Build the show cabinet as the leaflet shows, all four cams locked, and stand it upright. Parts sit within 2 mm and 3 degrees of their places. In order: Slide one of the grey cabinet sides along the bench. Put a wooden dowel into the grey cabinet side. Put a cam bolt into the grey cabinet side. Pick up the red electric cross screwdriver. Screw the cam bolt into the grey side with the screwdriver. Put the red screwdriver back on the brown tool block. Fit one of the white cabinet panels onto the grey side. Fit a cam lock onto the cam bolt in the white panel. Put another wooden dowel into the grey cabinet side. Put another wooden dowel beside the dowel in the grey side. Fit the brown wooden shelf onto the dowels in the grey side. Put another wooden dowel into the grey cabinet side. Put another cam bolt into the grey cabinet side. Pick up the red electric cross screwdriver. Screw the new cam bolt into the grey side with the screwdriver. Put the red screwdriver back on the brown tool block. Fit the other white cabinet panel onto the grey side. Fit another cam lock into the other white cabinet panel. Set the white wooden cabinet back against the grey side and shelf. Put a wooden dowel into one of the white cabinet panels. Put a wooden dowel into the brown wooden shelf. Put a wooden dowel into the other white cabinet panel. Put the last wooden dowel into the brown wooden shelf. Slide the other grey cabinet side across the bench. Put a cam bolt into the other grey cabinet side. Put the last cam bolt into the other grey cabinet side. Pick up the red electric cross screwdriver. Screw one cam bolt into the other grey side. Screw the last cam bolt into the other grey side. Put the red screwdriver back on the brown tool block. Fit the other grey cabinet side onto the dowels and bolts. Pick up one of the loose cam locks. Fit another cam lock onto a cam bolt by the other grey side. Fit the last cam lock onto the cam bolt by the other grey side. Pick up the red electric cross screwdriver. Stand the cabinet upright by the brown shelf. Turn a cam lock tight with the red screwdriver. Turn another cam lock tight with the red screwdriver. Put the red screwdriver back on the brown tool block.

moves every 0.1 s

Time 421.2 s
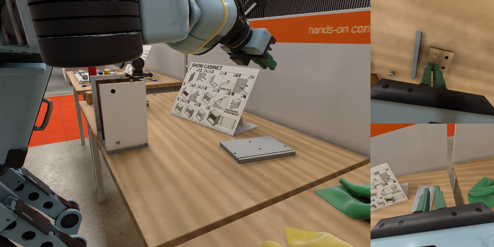C519 R553517405572550548555500417014e475495312 L432589600500600500547500412006e369507564

L500471496
L500464488
L499460480
L499457471e481480503
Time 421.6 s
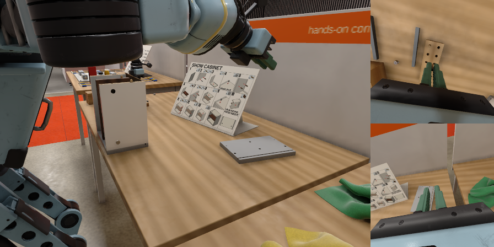C519 R553517405572550548555500417014e475495312 L432574596501600500547500412006e363501565

L499457465
L499461458
L499466454
L499469451
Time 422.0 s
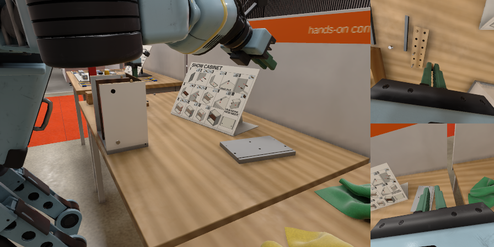C519 R553517405572550548555500417014e475495312 L432555576501600501547500412006e355495566

L499471450
L499473448e498491500
L499474447e502490500
L499475447e509488499
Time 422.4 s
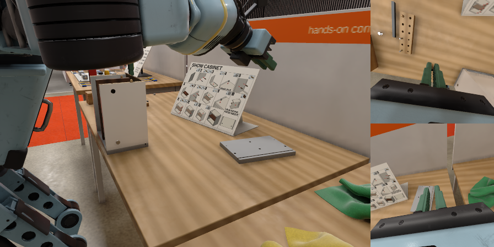C519 R553517405572550547555500416014e475496312 L432545557501600500547500412006e354491565

L500474447
L500474447
L499476448
L499475448
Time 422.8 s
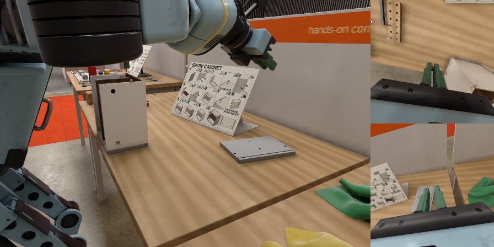C519 R553517405572550547555500417014e475495312 L432532532501600500547500412006e360486565

L499476447
Re500501500 L500478446500500500500e530480493
L500483446e532479491
L499493447
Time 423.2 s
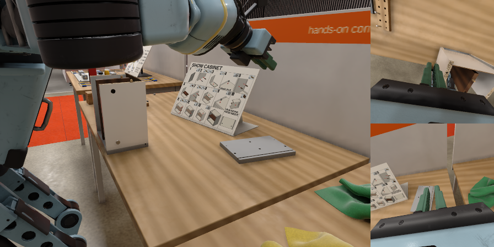C519 R553517405572550547555500416014e475496312 L432524509501600501547500412006e373478562

L499502451
L500505463
L500506476
L500504489
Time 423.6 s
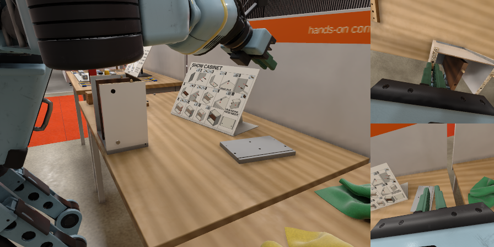C519 R553517405572550547555500416014e475496312 L431526495500600500547500412006e386475558

hold
hold
L500500500
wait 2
L500504500
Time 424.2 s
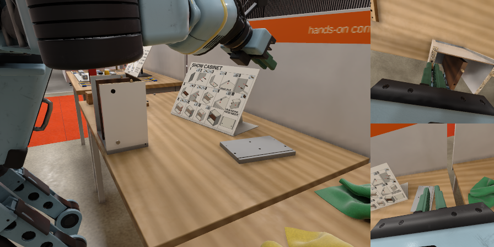C519 R553517405572550548555500417014e475496312 L432526494500600500547500412006e386475557

L500508500
L500510500499500500500
L500509500
hold
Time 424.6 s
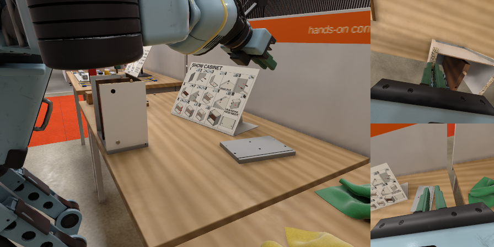C519 R553517405572550548555500417014e475496312 L431530494500600499547499412006e387478558

hold
hold
L501504501500500501500
L501508501
L500511500
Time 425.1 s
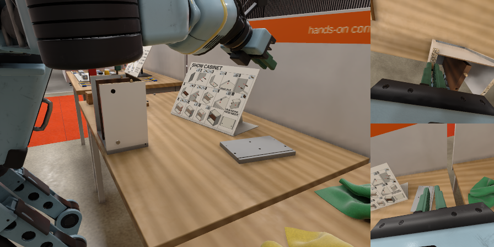C519 R553517405572550548555500417014e475496312 L432531495499600499547500412006e387479558

L500510500
L500508500
hold
hold
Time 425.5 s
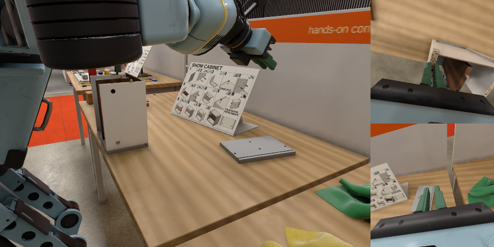C519 R553517405572550548555500417014e475496312 L432533495500600499547500412006e387479558

L500503500
L500500500e500497499
Le500497499
hold
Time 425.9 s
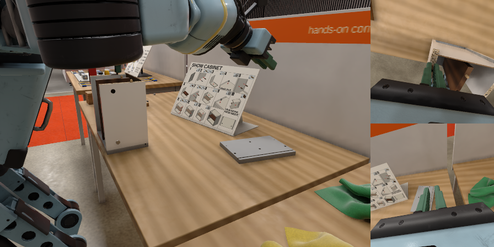C519 R553517405572550548555500417014e475496312 L432534495500600499547500412006e387479558

hold
hold
L500500500500500500514
L500500500500500500508
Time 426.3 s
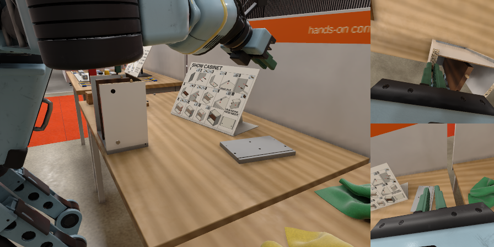C519 R553517405572550548555500417014e475496312 L432533495499600499547500412012e387479558

hold
hold
L500499500
L499493500
